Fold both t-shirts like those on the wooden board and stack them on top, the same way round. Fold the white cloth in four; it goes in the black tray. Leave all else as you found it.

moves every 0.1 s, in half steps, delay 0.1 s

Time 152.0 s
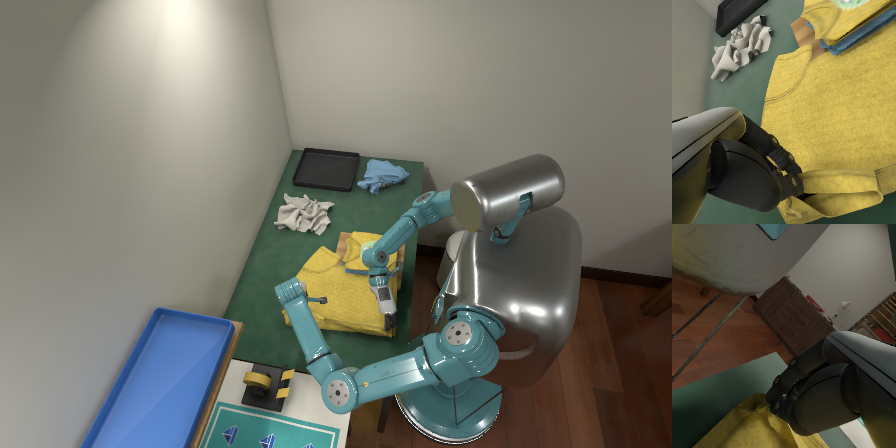C551 R527790371504594467512466407000t515548621i523553624m504555624e568751460 L458777382503597477513476404000t517457623i522445626m504454622e492733308

R503504514492512500500 L507512544487514501500
R504504513492512500500 L507518541487514501500
R504506513490512499500 L506522540487514501500
R503506514492512500500 L506526540487516501500
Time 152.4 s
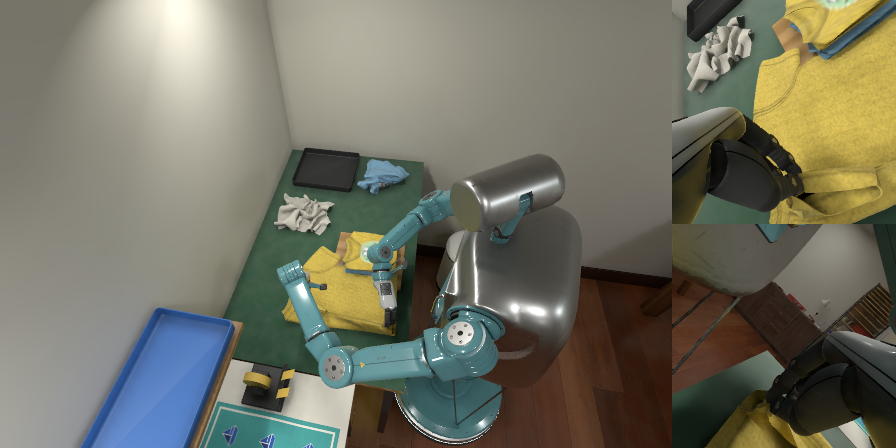C551 R528790374501591460504460409000t515548621i523553624m504555624e575753463 L460779390500594467503467406000t517457623i522444626m504454622e491731321

R504508513492510500500 L507530541489516500500
R504510513492510500500 L506534540489514500500
R504510510492510500500 L504534535490512501500
R503510508492510500500 L504530530490512501500
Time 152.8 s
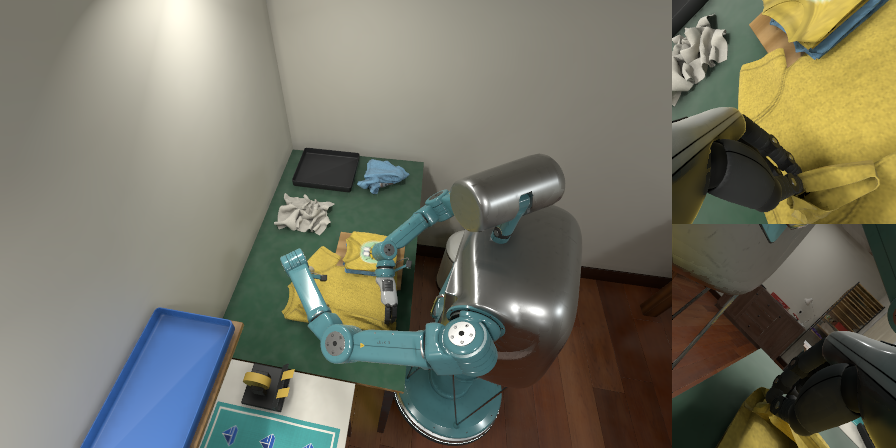C551 R528792376498589454497454411000t515548621i523553624m504555624e581755465 L461786398497591459493459409000t517457623i522444626m504454622e492730334

R501508507494508500500 L504526524493508501500
R501506504497506500500 L503518517494506500500
R500502503 L500510508
hold
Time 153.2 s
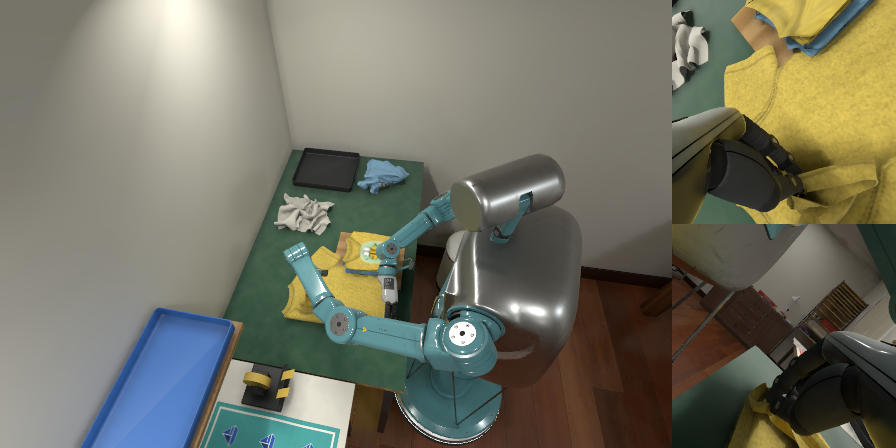C551 R529793377495587450492450414000t515548621i523553624m504555624e586757466 L461791403493588454487453412000t517456623i522444626m504454622e495729345

hold
hold
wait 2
L501500501
R503502506497500500500 L504504510
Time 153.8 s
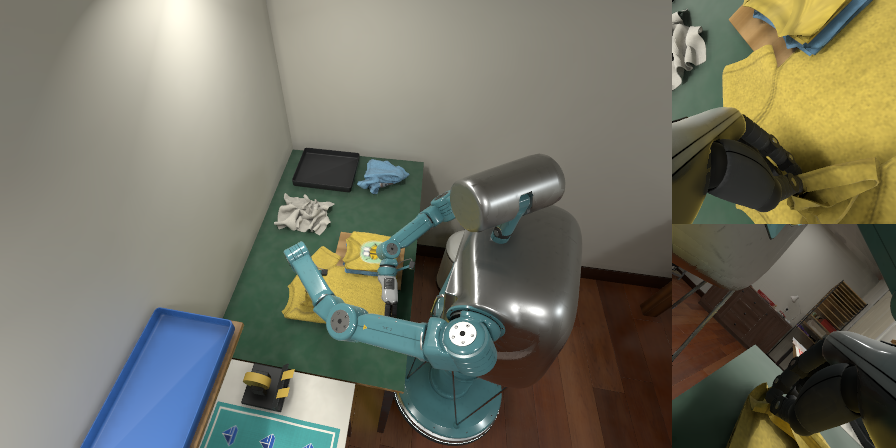C551 R529793378495587450492450414000t515548621i523553624m504555624e586757466 L461791403493588454487453413000t517456623i522444626m504454622e496729346

R504504513494500500500 L507508518
R504506518494500500500 L507508524
R503504517494500500500 L506508523
R503506517 L506510523
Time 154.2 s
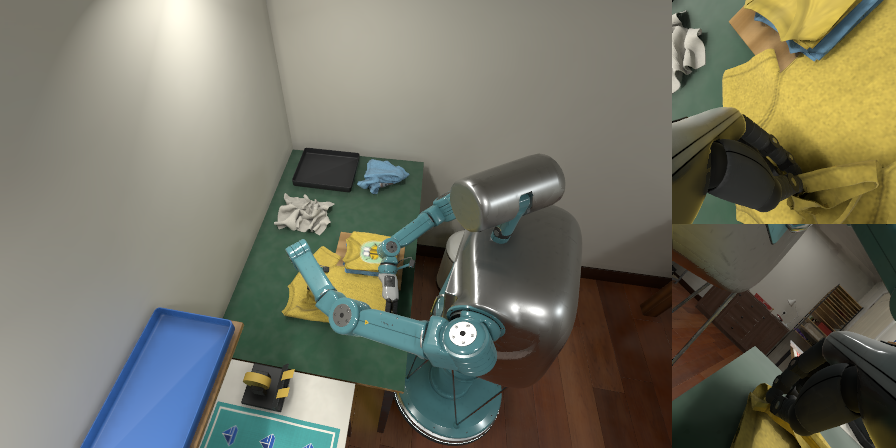C551 R529794380495585447492447415000t515548621i523553624m504555624e588757466 L463793407493588454487453413000t517456623i522444626m504454622e497728349

R504506516497500500500 L507510521
R504504510497500500500 L504506516
hold
R500500500 L500500500501500501500
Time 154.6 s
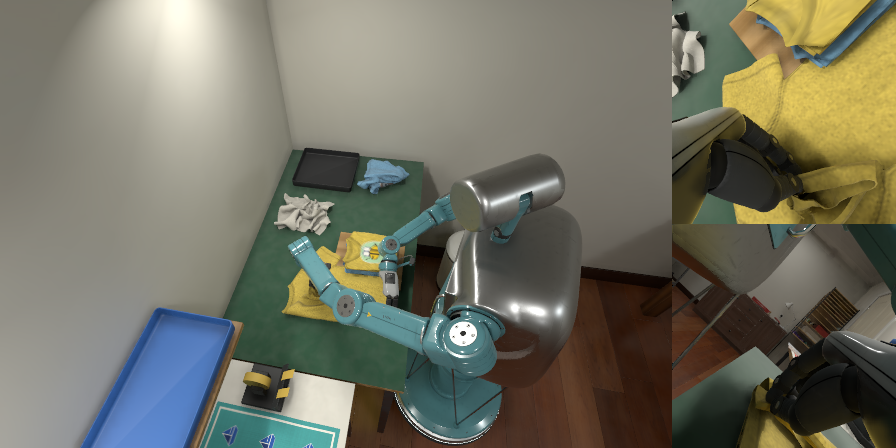C551 R530795383495584445492445417000t515548621i523553624m504555624e590758467 L464795411493588454487453413000t517456623i522444626m504454622e500727355

hold
L500500500
hold
hold
hold
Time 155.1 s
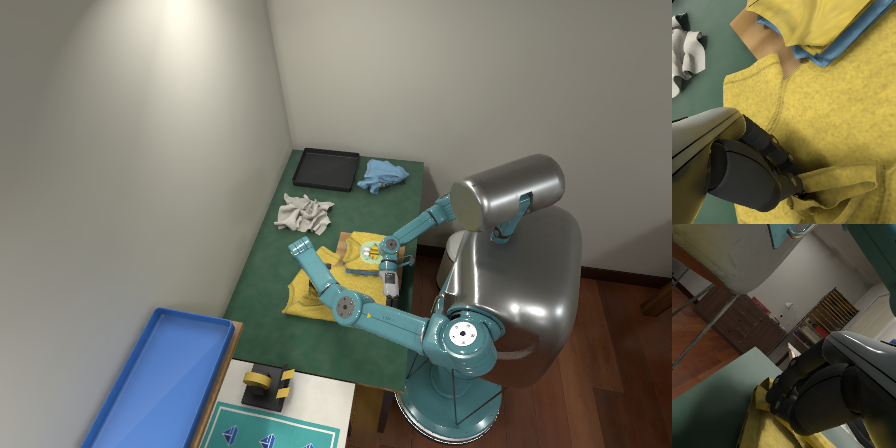C551 R530795383495584446492445417000t515548621i523553624m504555624e590758467 L464794411493589454487454412000t517456623i522444626m504454622e500727354

hold
Rt504521489i497483492m501491496 Lt502473485i497524488m500503498
R500498503t502509496i497491496m500496498 L500498503t500485494i498515494m500498501
R500498506t501488502i499506500m500506500 L501496504t498505500i499499498m500487503
R501496507t502487503i501504501m500503501 L501496507t498506501i499500499m500490504
R501496507t502479504i501511501m500508501 L501496510t497513501i498494499m500484503e501486513
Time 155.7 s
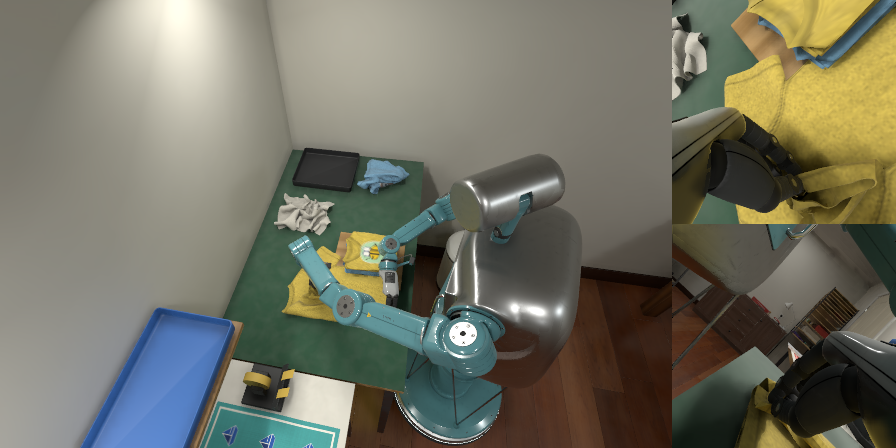C551 R530794383495584445492445417000t513544622i521557624m504558624e590757467 L464794411493589454487454412000t517458623i522444625m504448623e500727355

R501496510t501488502i501506501m500503501 L501496513t499509501i499496500m500494501e503480517
R501496513t500490501i500508500m500507500 L501496513t500509500i500492500m500492500e504482518
R502494516i500506500m500506500 L501494513t500508500i500491500m500493500e506486520
R503490514i500504500 L501490513e506486517
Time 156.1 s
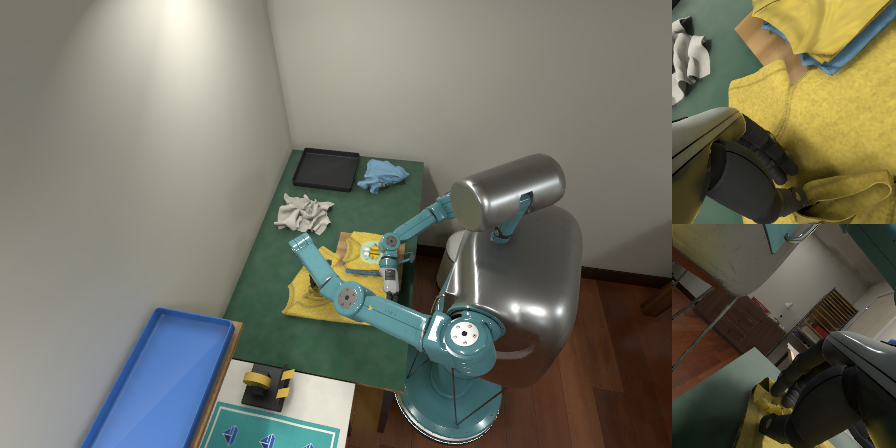C551 R530794386495584445492445417022t515528625i521565625m504564625e591757469 L464793414493589454487454412017t515469624i521438625m504437625e500724358

R501490513 L501490510e502488516
L501492507e500492508
R500498503 Le499498504
R500498500
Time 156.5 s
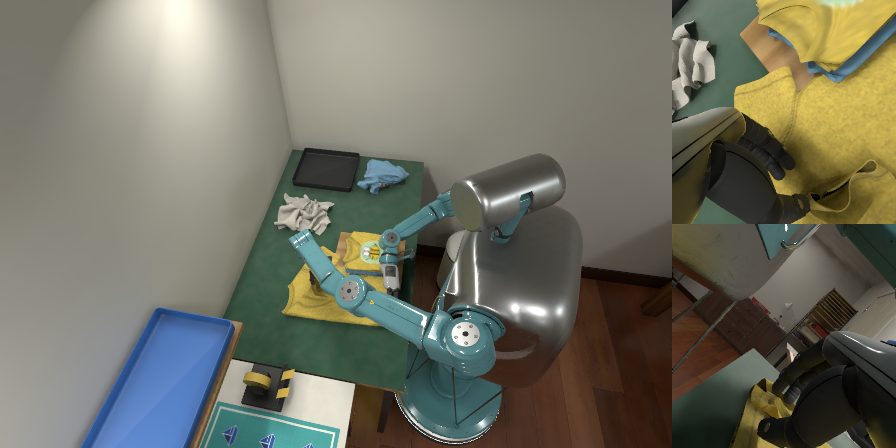C551 R531792388495584445492445417027t515526625i521568625m504568625e592756470 L464791416493589454487454412027t515474624i521431625m504432625e501721361

hold
hold
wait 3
R497490497506500500500 L497490500503498500500
R496480496513500499500 L494480500507496499500
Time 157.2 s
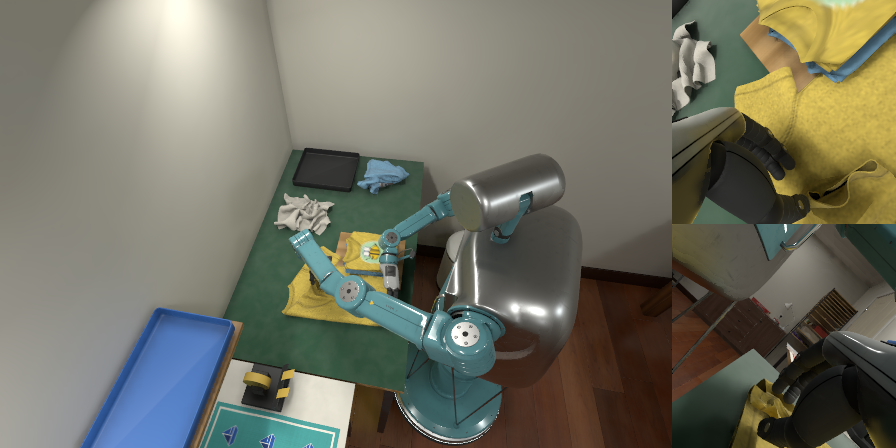C551 R531792388495584445492445417027t515526625i521568625m504568625e592756471 L464791416493589454487454412028t515474624i521431625m504432625e501721360

R493470493520500497500e466472520 L491468497514494497500
R493464490524500498500e456466521 L491462494517494497500
R491462489524500498500 L489460492518494498500
R493464487524498498500 L486460489518492498500
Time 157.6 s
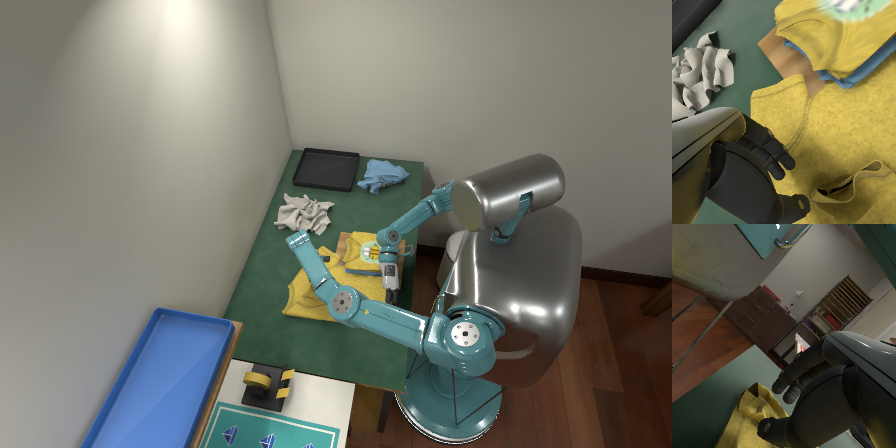C551 R529786387496590457491457410027t515526625i521568625m504568625e586751474 L463786416495592461490461408028t515474624i521431625m504432625e496722352

R496466484524496498500 L484462482520490497500
R496468482523494497500 L481462470521490498500e474500427
R494468480521494498500 L480464458520490500500
R493470479521494498500 L477462449520490500500
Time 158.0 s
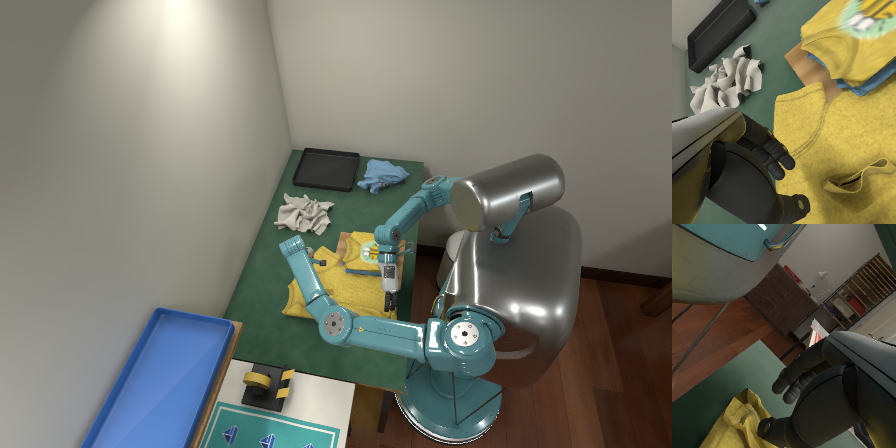C551 R528780384498596473493473404027t515526625i521568625m504568625e575745474 L460778412498597475496475403028t515474624i521431625m504432625e490723339

R496472476521496498500 L474466441520490497500
R494472475521496498500 L471466435520490497500
R496476476521496498500 L471470432518492498500
R496480476518496498500 L474474435517492500500
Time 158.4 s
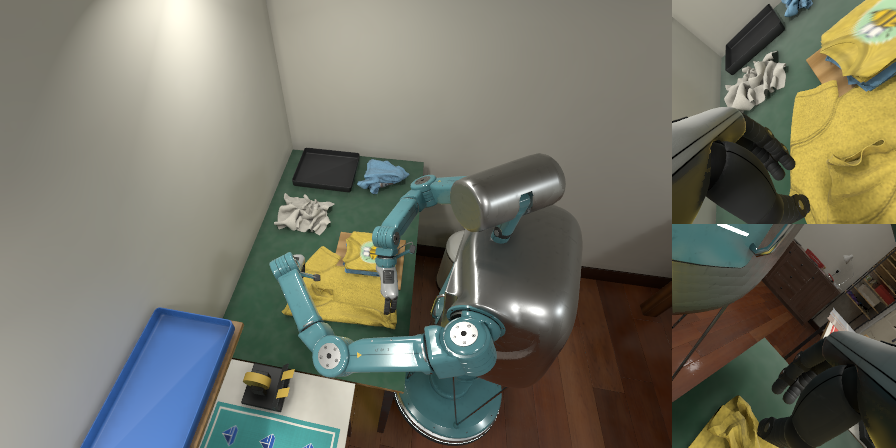C551 R527774380499599488496488401027t515526625i521568625m504568625e564740469 L455770401500599489503489401028t515474624i521431625m504432625e488724320

R497486480513496499500 L478480448511494500500
R497490486510498499500 L484486462508496500500
R499494493506498500500 L491492480
hold
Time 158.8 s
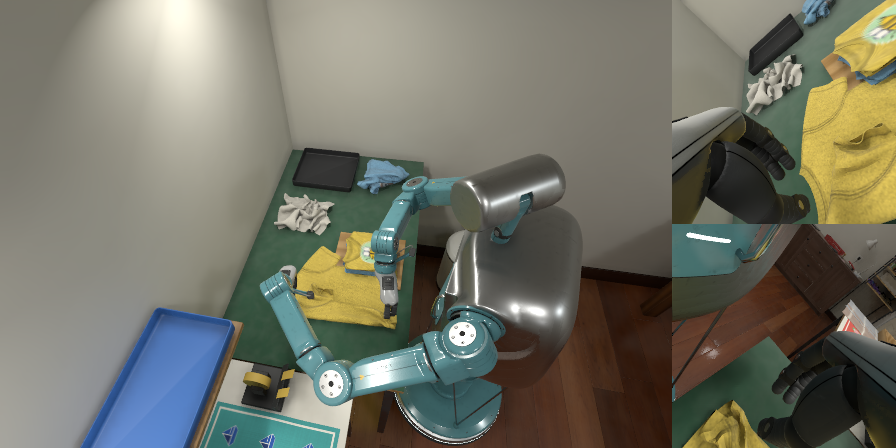C551 R526770376500600499499499400027t515526625i521568625m504568625e556736463 L450765390500600499507499400028t515474624i521431625m504432625e489724308

L500500500
hold
hold
R499508496500502500500t500499500 L497514497501500499500i500501500
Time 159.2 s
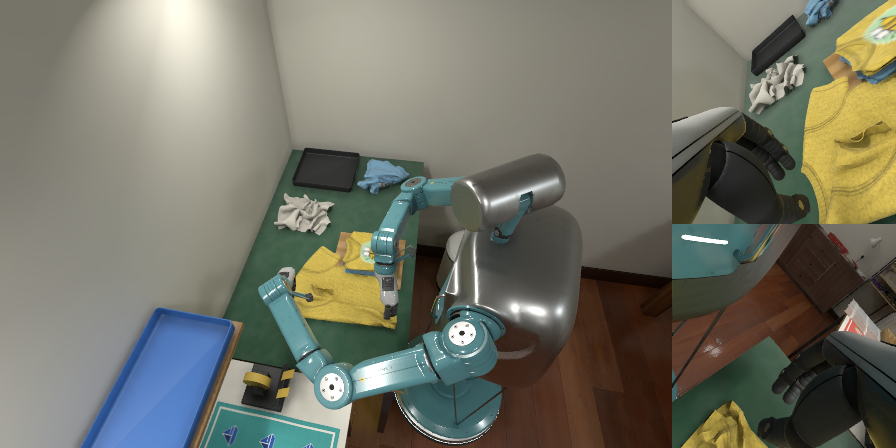C551 R526770376500600500499500400027t515526625i521568625m504568625e556735463 L450765389500600499507499400028t515474624i521431625m504432625e489724307

R497518492503502500500i500501500m500501500 L496528493503502500500t500499500m500501500
R494530486503504500500 L493544490506504500500t501497500
R494538483503504500500t500499500 L490552487507504501500t500499500m500502500
R496544484503504500500i500501500 L491560489506506500500t501498500i500501500
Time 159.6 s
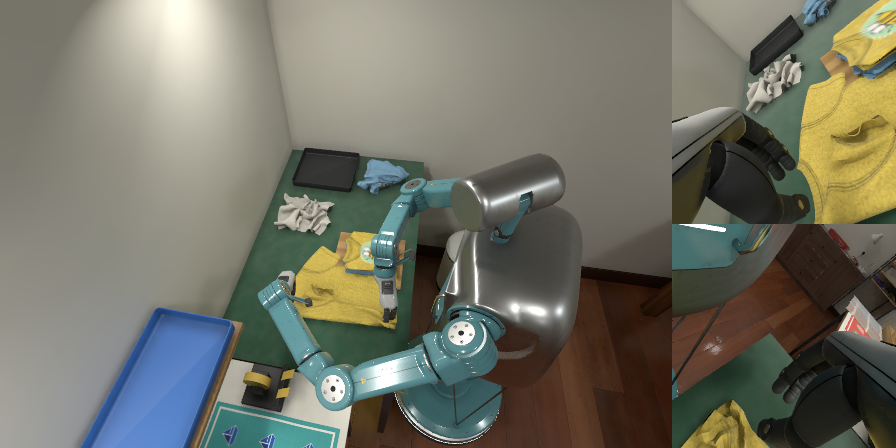C551 R526774375500600501498501400029t515525625i521569625m504569625e555737461 L449770388500600502506502400026t515474624i521432625m504433625e490727306

R496546487503504500500t500499500i500501500m500501500 L493560490506506500500t501493498i500505499m500503499
R497550492504506499500 L494560494506506500500t500501500i501500500m500501500
R497550494503506500500 L496560496507504501500t500497500i500502500m500502500
R499548496503504500500 L499556496506504500500t499503501i500499501m500500501
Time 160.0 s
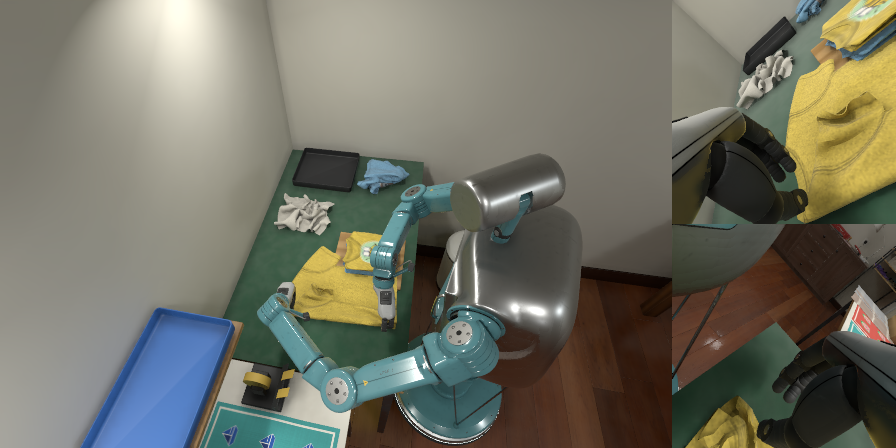C551 R525783372501600504494504400030t515524625i521570625m504570625e556741457 L447783386500600506502506400019t516469623i521435625m504435625e493732307

R500544497 L500550497t500499500i500501500m500501500e506514508
R500536497 L499538499t500502500m500499500
R500528500 L500528500
R500514500
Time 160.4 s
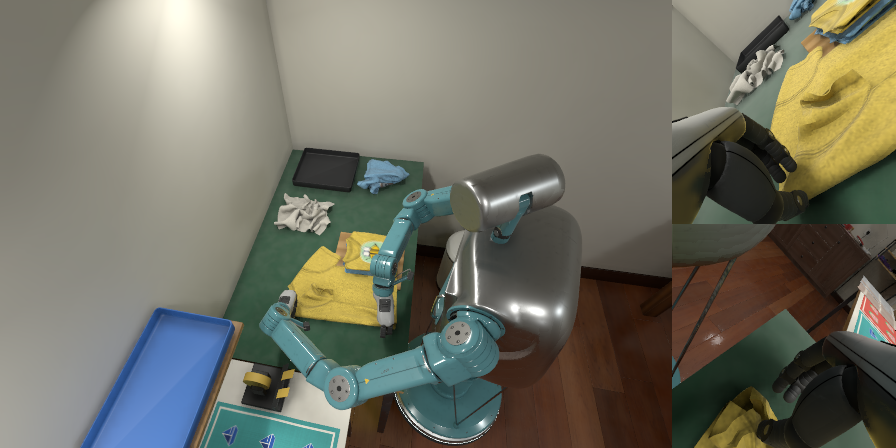C551 R525793371501600505492505400031t515524625i521570625m504570625e558744455 L447793386501600508500508400020t515471624i521435625m504435625e494736309

L500504500
Li500500501
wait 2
R500502500 L500502500
R499504501 L500504500
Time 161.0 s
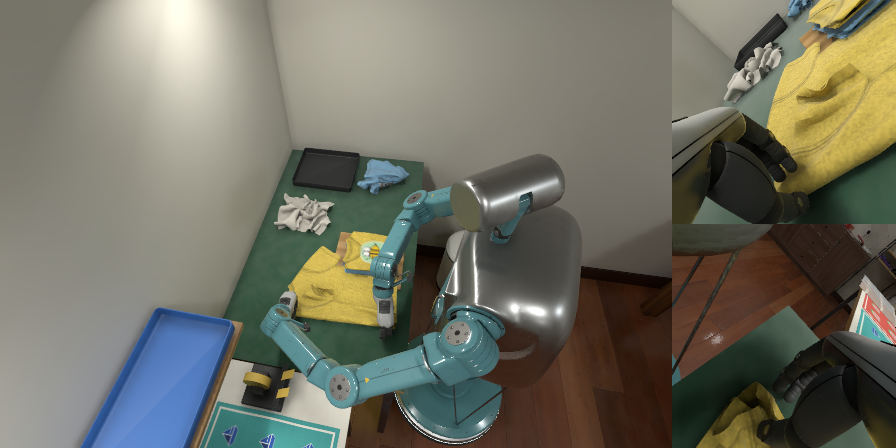C551 R525794371501600505492505400031t515524625i521570625m504570625e559745455 L447795386500600508500508400022t515472624i521435626m504434625e494737310

R499506501 L501506501
R501508501 L501506501
R503508500 L500508500
R500506500 L500508500
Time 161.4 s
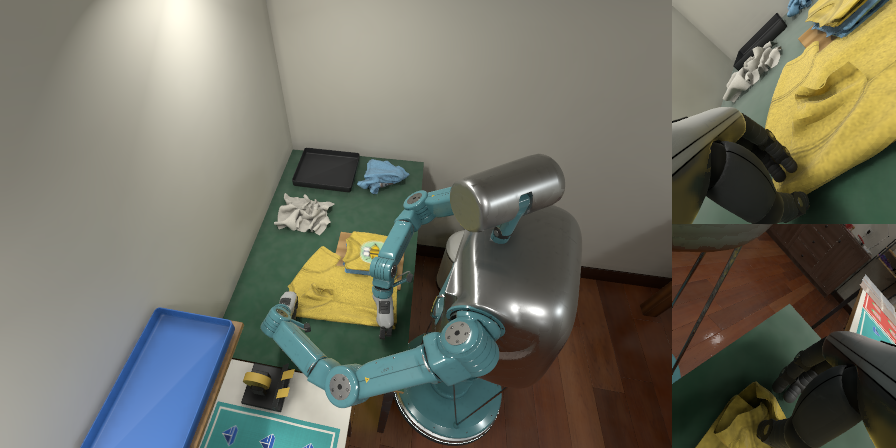C551 R525796372501600505492505400031t515524625i521570625m504570625e559745455 L447796386500600508500508400022t515472624i521435626m504434625e495737310

R500506500 L500506500
R500506500 L500506500
R500508500t501499500 L500506500
L500506500500502500500i500499499
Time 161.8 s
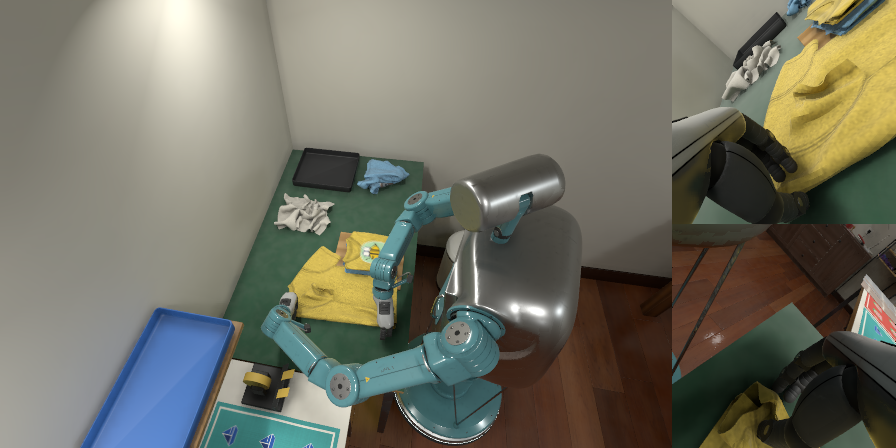C551 R525797372501600505492505400031t515524625i521570625m504570625e559746455 L447797386500600509500509400022t515472624i521435626m504435625e495737310

R499506501
L500506500500500500500t500500501
Li500499500
Lt500496500i500502500m500501500
Lt500491498i500506499m500504499
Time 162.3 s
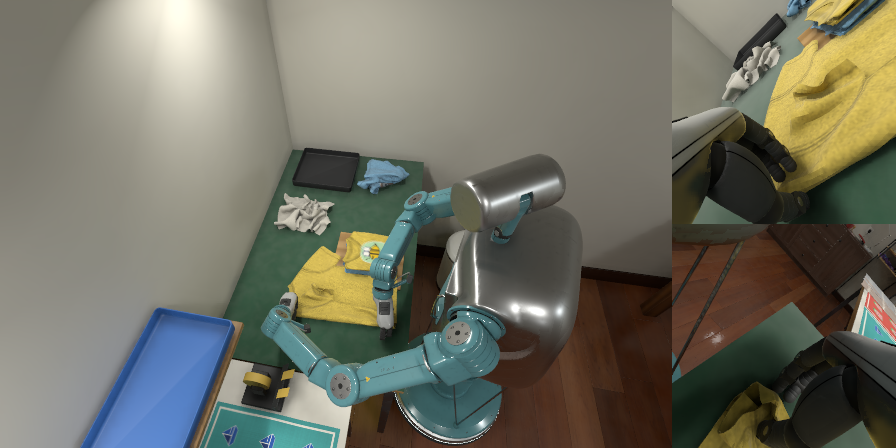C551 R525797371501600505493505400031t515524624i521570625m504570625e559746455 L447797386500600509500509400022t515472624i521435625m504435625e495737311

Lt501489497i500508499m500505499
R500506503t501505499i500497499m500498499 L500506503t501487496i500508498m500505498
R501506504t501511498i500493499m500496499 Lt501489497i499508498m500505499
R500506506t502520495i499488497m500493498 L500506500
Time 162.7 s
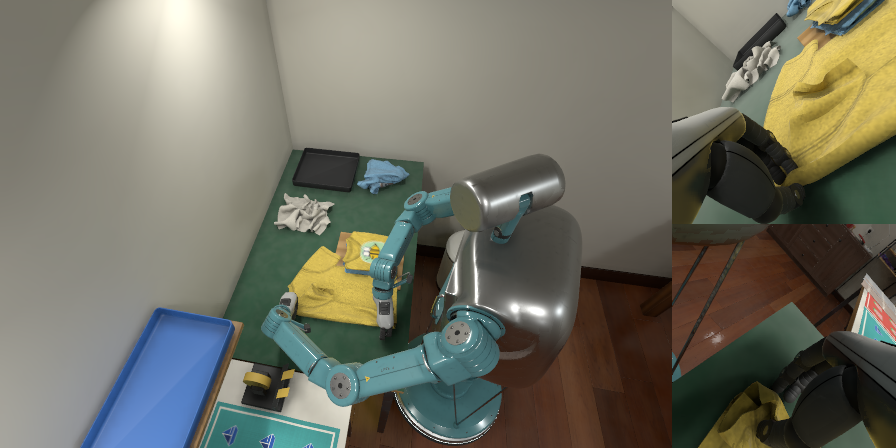C551 R525797372501600505492505400030t515524624i521569625m504570625e559746455 L447797386500600509500509400007t516462622i521441624m504439624e495737311

R501504504t502522494i499487497m500493498 L501506501t501492497i499508498m500504499
R500504503t500494501i500501501m500498501 L499506501t501490496i500509497m500505499
R500502503t500498501i500501501m500500501 L499506501t501489496i500510497
R499504504t501510497i500493498m500496499 Lt502488496m501505499
